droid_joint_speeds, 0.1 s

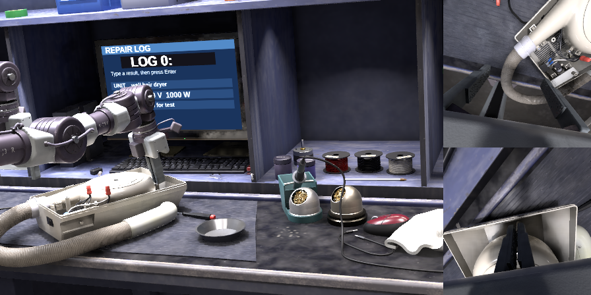R joints 76 10 -1 24 -11 -91 33, 753 -322 979, 15 -9 -99, -52 -86 0, 5. L joints 134 -14 -134 83 -37 48 -167, 508 -79 1078, 0 0 -100, 0 -100 0, 104. Torso joints 735. Camera -829 -1183 1507, 89 38 -24, 37 -92 -10

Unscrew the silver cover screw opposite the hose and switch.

[-0.06, 0.05, 0.20, 0.13, -0.40, -0.06, -0.27, 1.00, 0.00, 0.00, 0.00, 0.01, 0.00, 0.00, 0.00, 0.00, 0.000]
